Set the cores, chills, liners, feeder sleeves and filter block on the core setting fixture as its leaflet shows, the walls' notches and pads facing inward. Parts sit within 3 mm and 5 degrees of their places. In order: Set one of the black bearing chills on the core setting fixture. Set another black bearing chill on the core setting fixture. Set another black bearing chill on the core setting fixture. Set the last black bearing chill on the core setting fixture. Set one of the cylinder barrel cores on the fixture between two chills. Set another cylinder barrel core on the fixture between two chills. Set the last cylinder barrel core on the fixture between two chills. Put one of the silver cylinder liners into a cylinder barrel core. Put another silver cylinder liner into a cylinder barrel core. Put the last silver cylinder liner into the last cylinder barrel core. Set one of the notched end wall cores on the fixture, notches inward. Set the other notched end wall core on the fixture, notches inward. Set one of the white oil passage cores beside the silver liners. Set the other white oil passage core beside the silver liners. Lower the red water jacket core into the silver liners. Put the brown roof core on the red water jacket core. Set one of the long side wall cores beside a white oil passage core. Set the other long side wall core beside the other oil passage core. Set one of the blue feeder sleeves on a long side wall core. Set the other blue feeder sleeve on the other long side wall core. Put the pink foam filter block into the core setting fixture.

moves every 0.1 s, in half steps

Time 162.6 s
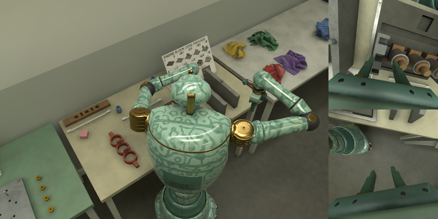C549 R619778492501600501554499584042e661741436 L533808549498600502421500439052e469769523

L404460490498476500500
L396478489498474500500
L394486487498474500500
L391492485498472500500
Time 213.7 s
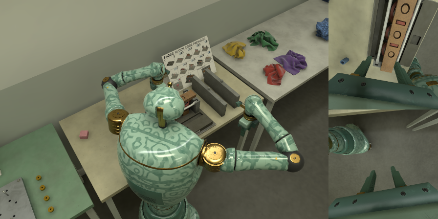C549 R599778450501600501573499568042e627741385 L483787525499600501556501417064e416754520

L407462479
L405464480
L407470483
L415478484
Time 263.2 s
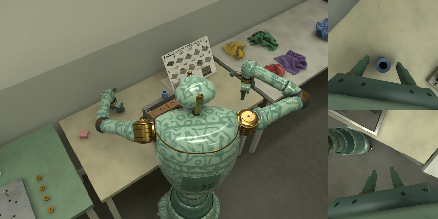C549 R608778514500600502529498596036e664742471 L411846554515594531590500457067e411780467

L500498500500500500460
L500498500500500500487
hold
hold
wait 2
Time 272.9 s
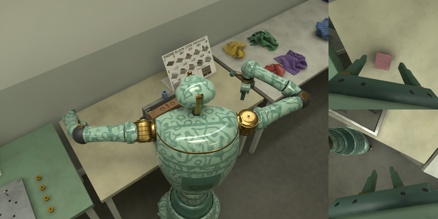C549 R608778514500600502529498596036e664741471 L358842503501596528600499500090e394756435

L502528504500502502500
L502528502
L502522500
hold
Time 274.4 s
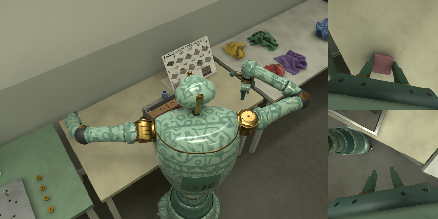C549 R608778514500600502529498596036e664741471 L358848504501596528600499499049e395760437

L504464500
L518452502
L539450505
L561454507500502498500
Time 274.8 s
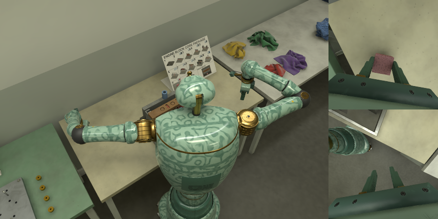C549 R608778514500600502529498596036e664741471 L362840504500596528600500499049e394753433

L580462510500504498500
L592470513500506498500
L598478512
L598486512500504500500
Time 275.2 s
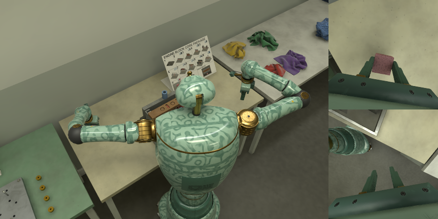C549 R608778514500600502529498596036e664741471 L378833506501596528600500497049e393746429

L598488514500504500500
L598492512500506498500
L598494512
L586496511500504498500
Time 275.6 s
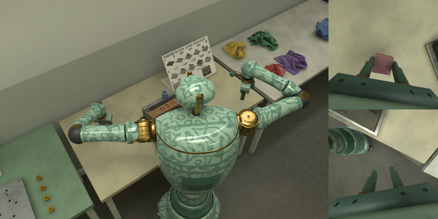C549 R608778514500600502529498596036e664741471 L402831509502596527600500493049e393746429

L574498509
L559500507500504500500
L545498506
L527498505
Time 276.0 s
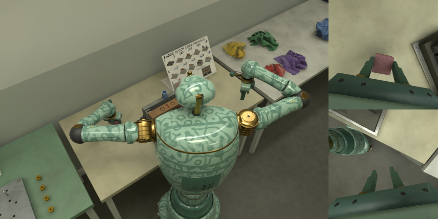C549 R608778514500600502529498596036e664741471 L415831511503596527600500491049e394750432

hold
hold
hold
B501497504
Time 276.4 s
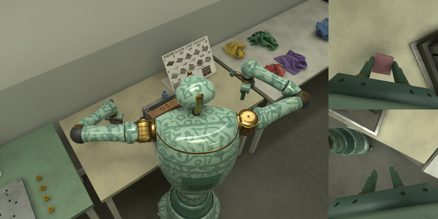C549 R608778514500600502529498596036e664741471 L416831511503596527600500491049e394750432

B503488514
B506475528
B510462541
B513452552
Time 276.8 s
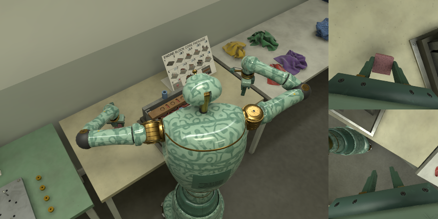C549 R610778525500600502520498598036e670741484 L420831504500596527600500501049e403750425

B515446560
B517442565
B517442565
B516444562
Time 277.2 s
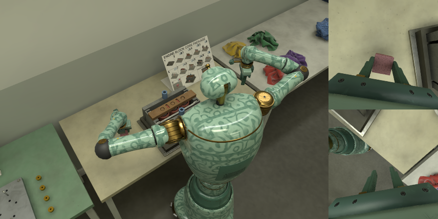C549 R613779548499600502501498600036e678741518 L430831491495596527598500520049e427750410

B514450555
B511460544
B508472531
B504485517
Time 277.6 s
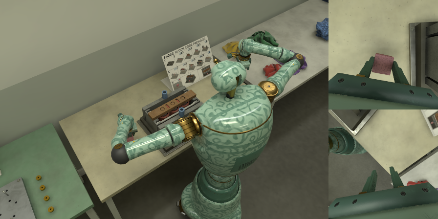C549 R613779562499600501489498599036e681741544 L437831484492596526595500530049e447750403

B501493508
B498490509
B497482517
B496473526
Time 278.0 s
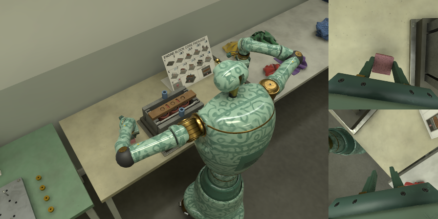C549 R613778565499600502485498599036e682741550 L441831480491596526594499535049e453750400

B495465534
B495458540
B495453545
B494451548
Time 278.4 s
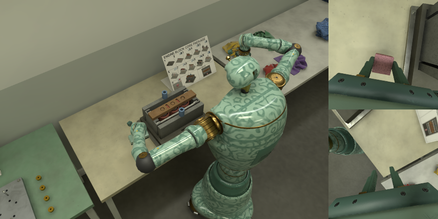C549 R615778576499600502473498596036e686741567 L456831469488596524589500546049e476750392

B494450549
B495450549
B495452546
B495456542
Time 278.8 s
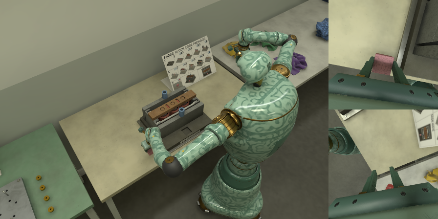C549 R616778586499600501461498592036e687741590 L471831461485596523582500557049e505750386

B495464535
B496471528
B497480519
B498490510
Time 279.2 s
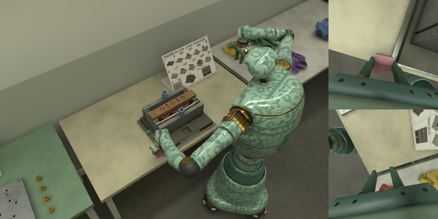C549 R616779594498600501453498588036e686741603 L483831456482596521577500564049e522750384

hold
hold
hold
hold
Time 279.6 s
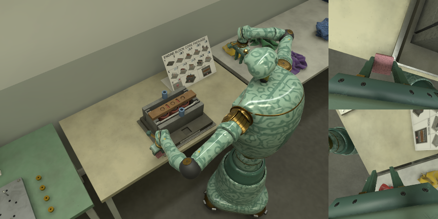C549 R616778594499600501452498588036e686741604 L483831456483596521576500564049e523750384

hold
hold
L502500502
L516498518
